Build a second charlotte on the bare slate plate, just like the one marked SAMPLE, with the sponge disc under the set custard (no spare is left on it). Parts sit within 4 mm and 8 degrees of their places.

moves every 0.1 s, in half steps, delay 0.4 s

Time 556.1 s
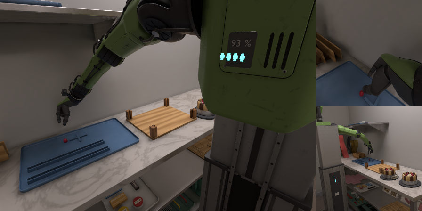C523 R373599431479592468416500554018t515523625i515569626m506544574r490540566e456514404

hold
hold
R500504500
R500516500e500514500
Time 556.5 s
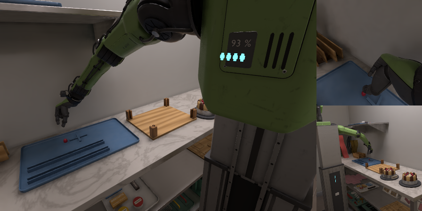C523 R373600429479592468416500554018t515523625i515569626m506544574r490540566e456514404

R500530500e500530500
R500544500e503544500
R500556500e504554499
R498556501e504554499
R498552501e503550500
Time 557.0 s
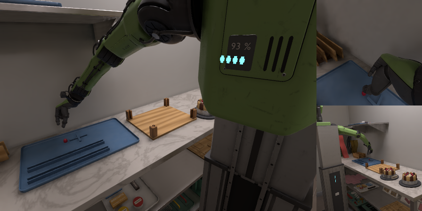C523 R373602429480592468416500554018t515523625i515569626m506544574r490540566e456515404

R498548501e500546500
R497546500e500544500
R497540500e497538500
R496528501e494528499
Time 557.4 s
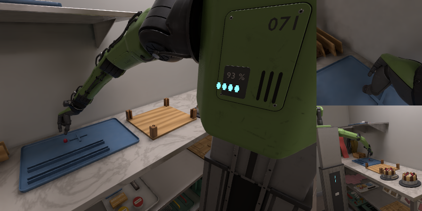C523 R373612429479592468416499554018t515523625i515569626m506544574r490540566e457526404

R498512501
hold
hold
hold
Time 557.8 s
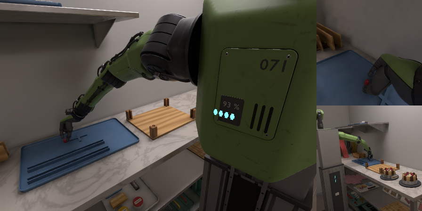C523 R373622429479592468416500554018t515523625i515569626m506544574r490540566e456536404

hold
Rt500508500i500494500
Ri500493500
Rt500508499i500493499
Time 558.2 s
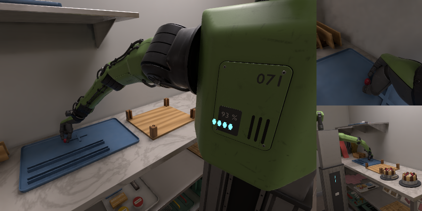C523 R373623429480592468416500554018t515523625i515569626m506544574r490540566e456537404

Rt500507499i501493499
Rt500506500i501494500
Rt500501500i500499500
Rt501504498i501495498m500500498r500500498
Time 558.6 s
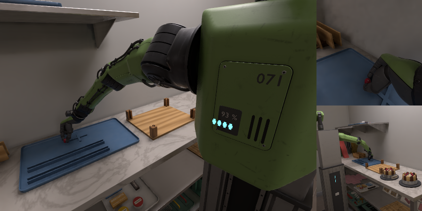C523 R373624429480592468416500554009t515530625i515564626m506544574r490540566e456537404

Rt501505498m500500497r500500497
Rt501508498i501493498
Rm500500497r500500497
Rm500500497r500500497
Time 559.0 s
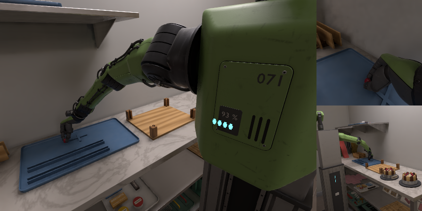C523 R373624429480592468416500554006t515532625i515561626m506544574r490540566e456537404

Rt500507498m500500497
Rm500500497r500501498
hold
R500492500e500490500
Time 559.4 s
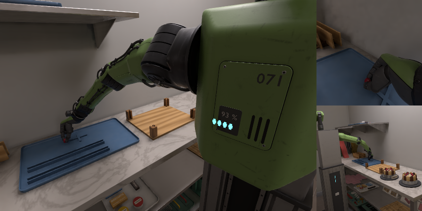C523 R373624429480592468416500554004t515533625i516561625m506544571r490541562e456537404

R500476500e500476500
R502460499e500460500
R503448498e497450500
R503444498e496446501
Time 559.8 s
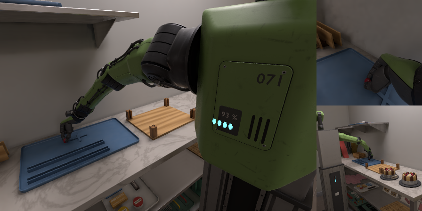C523 R373624429480592468416500554004t515533624i516561625m506544568r490541560e456537404

R502448499e497450500
R502450499e497452500
R504452499e498452501
R504452499e500454500
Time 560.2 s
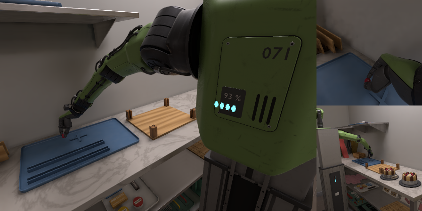C523 R373615429480592467416501554004t515533624i516561625m506544568r490542560e456530404

R504456499e501458502
R503466498e506466501
hold
hold
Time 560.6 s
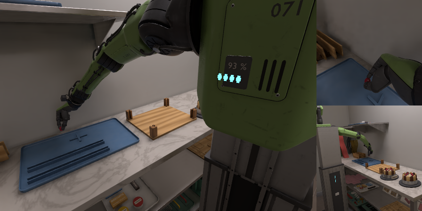C523 R373604429481593467416501554004t515533624i516561625m506544568r490542560e455519404

R498500501
hold
hold
hold
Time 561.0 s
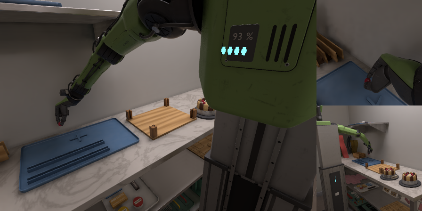C523 R373599429480592468416500554004t515533624i516561625m506544568r490542560e456512404

B498500496
B495500488
B490500478
B485500468
R504498505 B481501459
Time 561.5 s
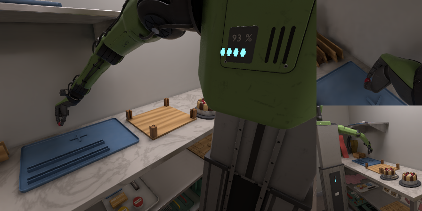C523 R373599429480592468416500554004t515533624i516561625m506544568r490542560e456513404

R504498505 B477501450
R504500502 B473501443
R503500500 B470502437
R504498502500502500500 B468502429
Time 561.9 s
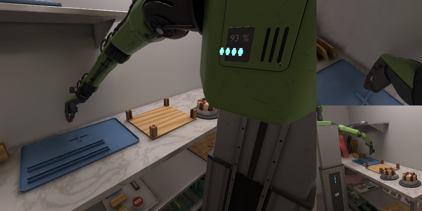C523 R382599442478593469419500559004t515533624i516561625m506544568r490542560e464512412

B465502425
B464503422
R502498499 B463503419
B463503419
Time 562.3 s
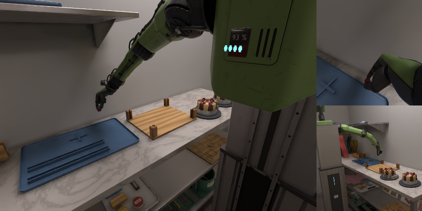C523 R413599475473593473430500572004t515533624i516561625m506544568r490542560e488513432

B462503420
B463503421
B464503424
B467502428
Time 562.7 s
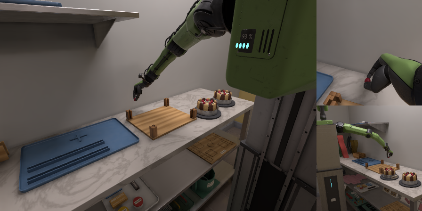C523 R465599513467593480450501586004t515533624i516561625m506544568r490542560e527512453

B469502433
B472502439
B475502446
R496498498 B479501455
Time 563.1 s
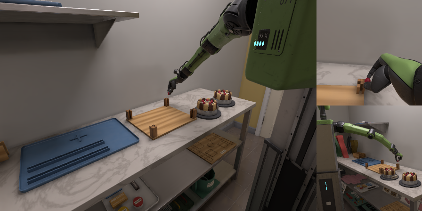C523 R524599537464592489471501596004t515533624i516561625m506544568r490542560e571512464

B483501464
B487501472
R496500498 B492501481
R494500499 B497501491
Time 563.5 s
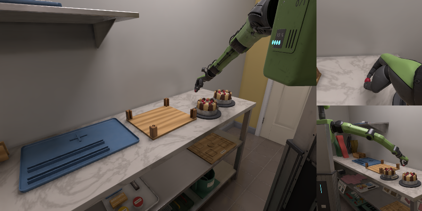C523 R574599546462592496490500599004t515533624i516561625m506544568r490542560e606512466

B500501488
B500501473
R502500499 B500501456
R509500498 B500501452
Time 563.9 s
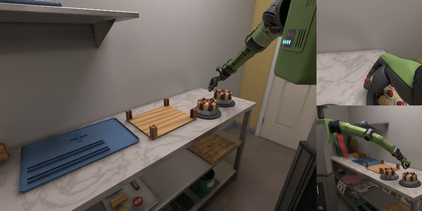C523 R597599547462592499498500600004t515533624i516561625m506544568r490542560e622512464

B500501460
B500501477
R493498501
R490498500
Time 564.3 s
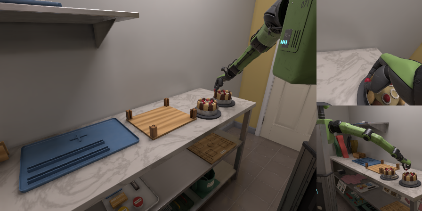C523 R610599547462593502505500600004t515533624i516561625m506544568r490542560e631512463

hold
hold
hold
hold
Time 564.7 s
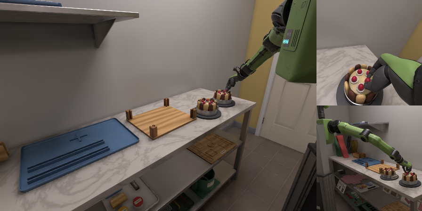C523 R628599546462592505513500599004t515533624i516561625m506544568r490542560e641512460

hold
R505494503500506500500 B500500500
R512490508500512500500
R517486512500516500500
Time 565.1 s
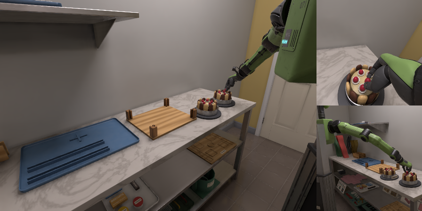C523 R627599546462592505513500599004t515533624i516561625m506544568r490542560e640512461

R520486512500518500500
R515488509500516500500
R509492505500510500500
hold
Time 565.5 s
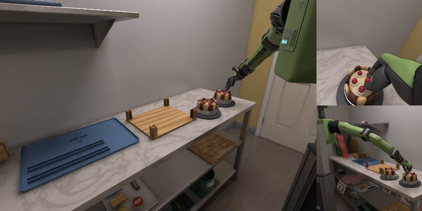C523 R628598547462592506517501599004t515533624i516561625m506544568r490542560e640511461

hold
hold
R500498500
hold
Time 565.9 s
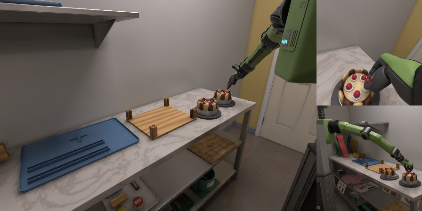C523 R631595549463592510528501596004t515533624i516561625m506544568r490542560e640508462

R498498501500502500500
hold
R500498500
hold
R500500500
R500510500e500510500
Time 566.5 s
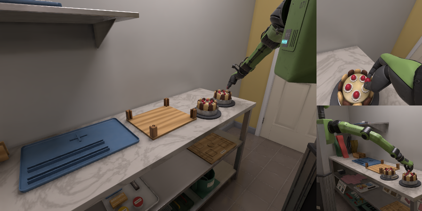C523 R631595549463592510529501596004t515533624i516561625m506544568r490542560e640508462

R500526500e500526500
R500540500e500540500
R500544500t502507498i501493498m500500499r500500499e500544500
R500538500e500540500
R500524500e500524500
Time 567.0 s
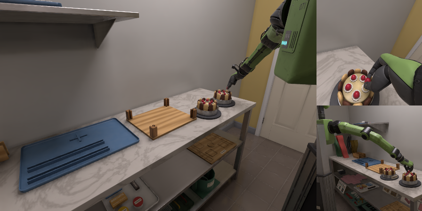C523 R631597549463592510529501596004t515533624i516561625m506544568r490542560e639508462

hold
hold
Rt500507498
hold
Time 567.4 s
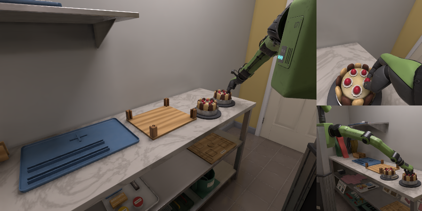C523 R631605549463592510529501596004t516533624i516561625m506544567r490542559e640517462

R500500500
Rt500503499i501496499
Rt501500500i500499500
Rt500499500i500502500
Rt500498500i499503500
